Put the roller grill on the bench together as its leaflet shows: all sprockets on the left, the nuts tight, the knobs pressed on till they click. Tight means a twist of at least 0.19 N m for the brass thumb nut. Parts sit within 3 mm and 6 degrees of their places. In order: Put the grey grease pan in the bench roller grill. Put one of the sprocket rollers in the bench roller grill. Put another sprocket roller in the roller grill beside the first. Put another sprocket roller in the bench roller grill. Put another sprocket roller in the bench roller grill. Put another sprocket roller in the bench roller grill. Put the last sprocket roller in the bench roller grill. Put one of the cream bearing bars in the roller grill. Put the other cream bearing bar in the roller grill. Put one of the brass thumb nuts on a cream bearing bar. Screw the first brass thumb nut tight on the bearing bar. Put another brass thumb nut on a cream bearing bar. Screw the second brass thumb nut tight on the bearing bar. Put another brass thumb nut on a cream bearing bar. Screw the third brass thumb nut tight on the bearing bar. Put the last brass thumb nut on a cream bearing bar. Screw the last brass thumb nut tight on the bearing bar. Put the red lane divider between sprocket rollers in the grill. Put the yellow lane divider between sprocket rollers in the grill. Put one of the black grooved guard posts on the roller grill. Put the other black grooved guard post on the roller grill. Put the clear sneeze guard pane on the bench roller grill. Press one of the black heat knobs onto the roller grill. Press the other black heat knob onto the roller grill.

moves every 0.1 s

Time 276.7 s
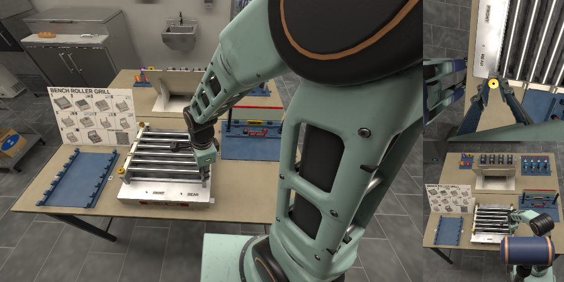C551 R495643333499600500469499595024e524506282 E503550

R500500499500517500500
R501500500500512500500
R501500500499509500500
R501500500499509500500
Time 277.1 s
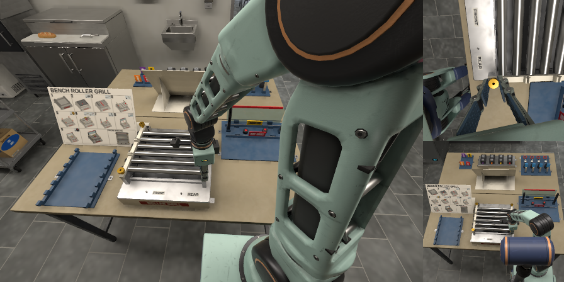C551 R495643333499600500486500599024e524506282 E503550

R500500499500509500500
R500500499500509500500
R500500499500515500500
R501500499500521500500
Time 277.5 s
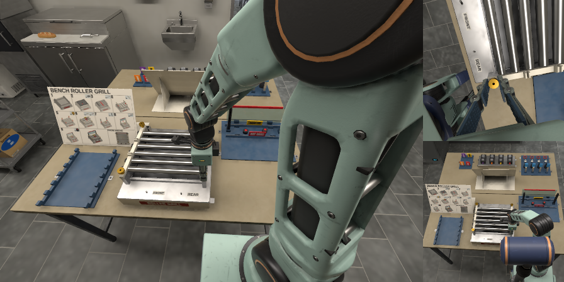C551 R495643333499600500505500600025e524506282 E503550

R501500499500524499500
R500500499500524499500
R500500499500524500500
R500500499500524500500
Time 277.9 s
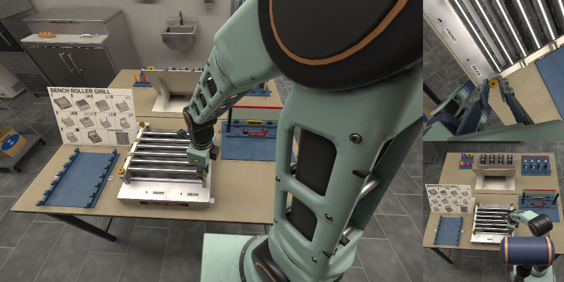C551 R495643333500600501539500592023e523506281 E503550

R501500499499524500500
R501500499499523500500
R499500500501491500500
R499500500501482500500
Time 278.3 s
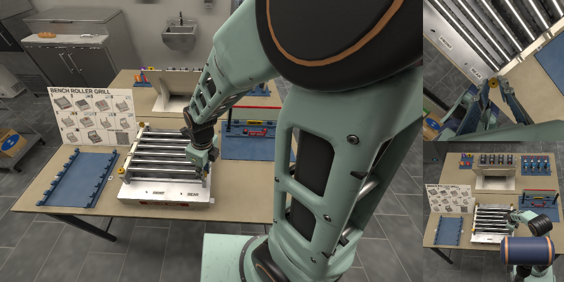C551 R495643333500600501545499589024e522506281 E503550

hold
hold
hold
R500500500500500500510
hold
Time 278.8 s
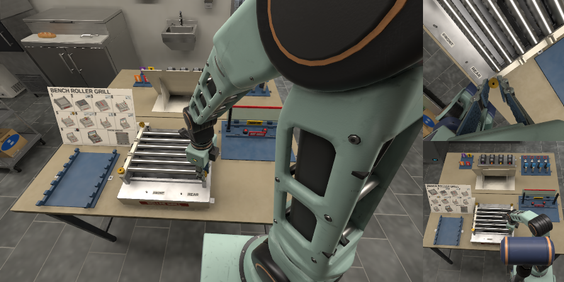C551 R495643333500600501544499590028e522506281 E503550

hold
hold
R500491500
R500476500
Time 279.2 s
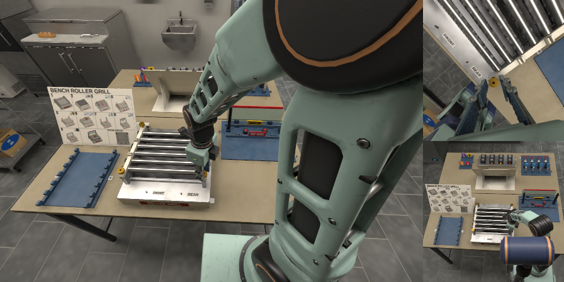C551 R495640333500600501544499590033e523506280 E503550

R504471505500494500500
R511480512500484500500
R518496520499474500500
R522508526499467500500
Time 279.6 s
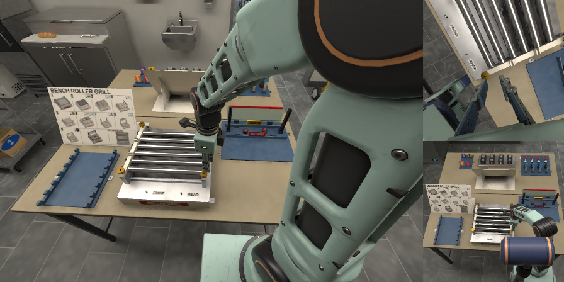C551 R500633338499600501523500597033e527505277 E503550

R525513528500464500497
R526511529501462500500
R526507528501461500500
R525506529501461500500
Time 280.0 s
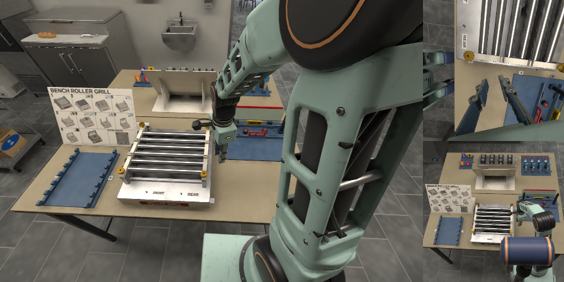C551 R511638350499600500468500595030e527507287 E503550

R526506529500462500500
R526506529500462500500
R526506529501461500497
R526506529501461500500
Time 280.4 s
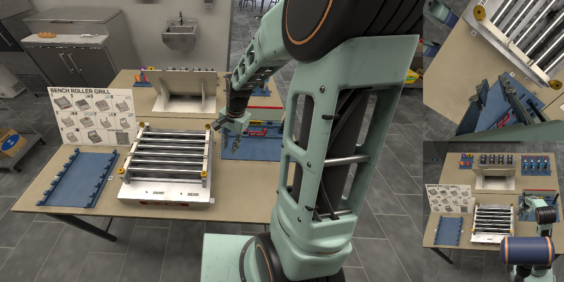C551 R523641362499600499422500562029e532511298 E503550

R526506529501461500497
R526507529501462500500
R526507529501462500500
R526506529501462500500
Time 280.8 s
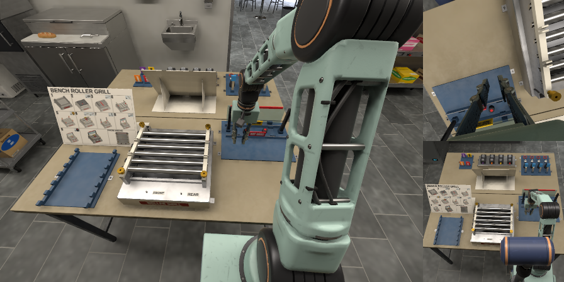C551 R534644374499600499400499509026e539517308 E503550

R526506529501462500500
R526506529501461500500
R526506529501461500496
R526506529501461500500
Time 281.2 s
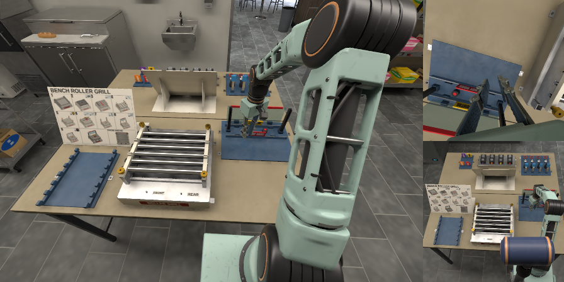C551 R547646388500600499416499446023e549524316 E503550

R527507529501461500500
R526507529501462500500
R527506530501462500500
R526506530502462500500
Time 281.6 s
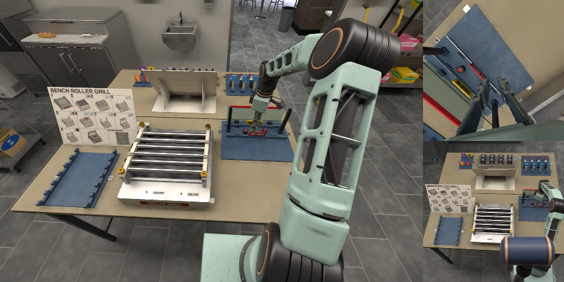C551 R558649399500600499452499412022e559534324 E503550

R523508526502466500500
R519510520501472500497
R512511513501482500500
R505511506501492500500
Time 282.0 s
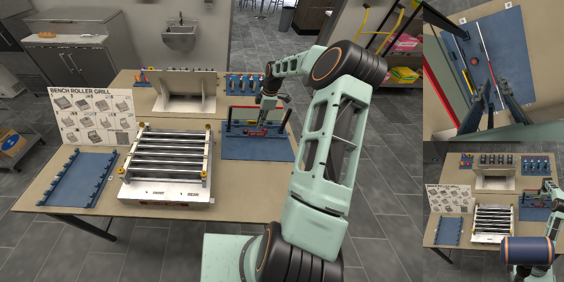C551 R566654408499600500493499400019e566544329 E503550

R501509501
R500506500
hold
R500501500
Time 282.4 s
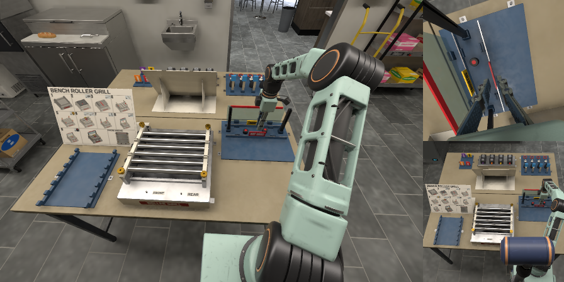C551 R566656408500600500493500400019e566546330 E503550

hold
hold
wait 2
R501509500
R501518501
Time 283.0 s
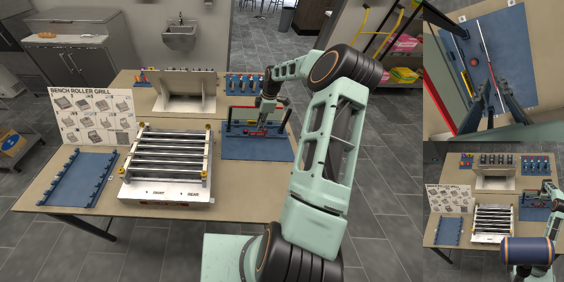C551 R567659408500600500493500400019e566546330 E503550

R501524501
R500524500
R500523500
R500521500
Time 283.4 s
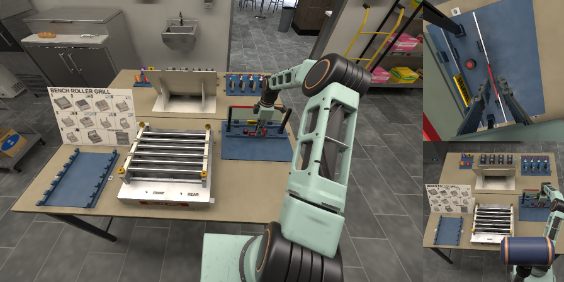C551 R567668408500600500493500400019e567552333 E503550

R501514500
hold
hold
R500499500500500500480
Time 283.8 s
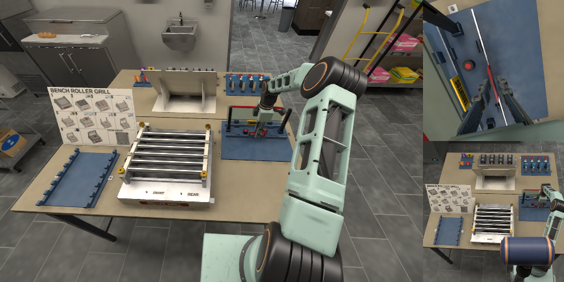C551 R567671408500600500493500400019e567554334 E503550

hold
hold
hold
hold
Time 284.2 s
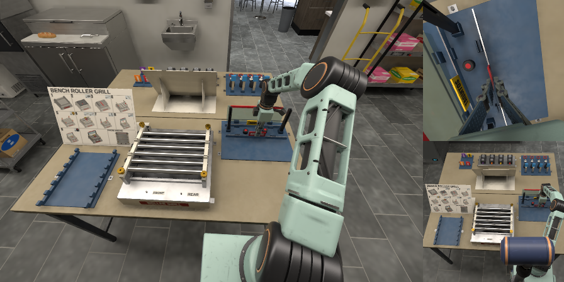C551 R567671408500600500493500400003e567554334 E503550

hold
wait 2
R499484500
R497467499e500482490
R487454493e496471484
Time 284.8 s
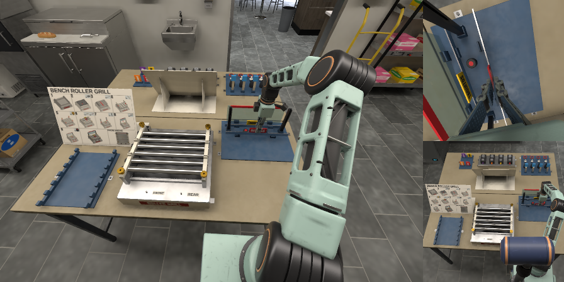C551 R566662408500600500493500400003e567550332 E503550

R476450487
R467447485
R464449483
R465450482
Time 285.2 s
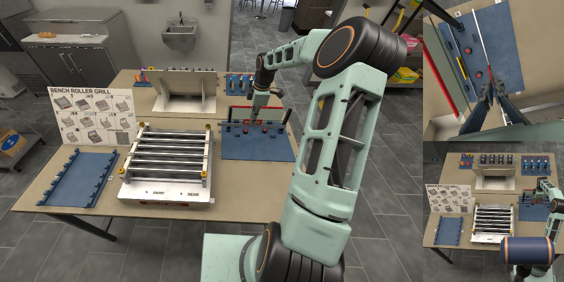C551 R552640401500600501493501400003e561534323 E503550

R466452483499500500500
R466468484
R465487484
R458499480
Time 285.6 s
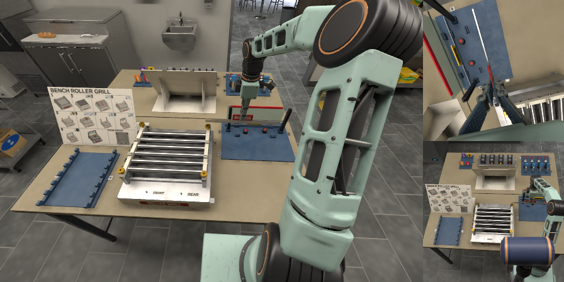C551 R537629394500600500492500400003e554525315 E503550

R448500475
R444499472
R442498471
R444498473
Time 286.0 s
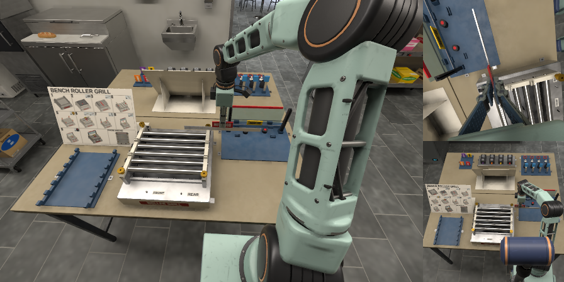C551 R516629384500600500492500400003e544519311 E503550

R444499473
R443499472
R444498472
R444498472
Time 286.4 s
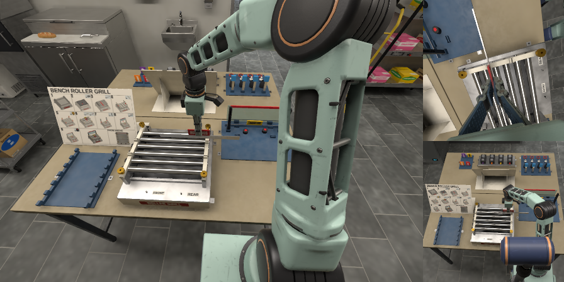C551 R488628372500600500492500400003e534517308 E503550

R445498473500499500500
R443498473
R445499474
R454501478
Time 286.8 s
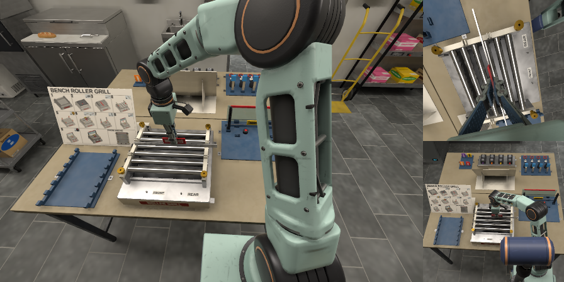C551 R464628361501600500493500400003e523518308 E503550

R466504483
R482507491
R494509497
R500507500
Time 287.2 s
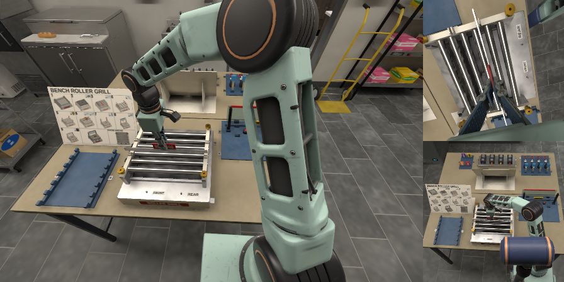C551 R457632357500600500493500400003e518520309 E503550

R501504501
hold
R500500500
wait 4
R501500500
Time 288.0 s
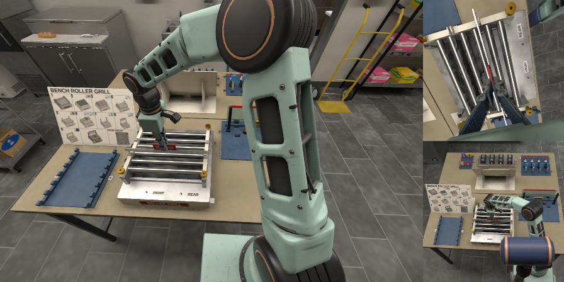C551 R457632357500600500493500400003e518521310 E503550

R501502500
R500503500
R500504499
R500505499
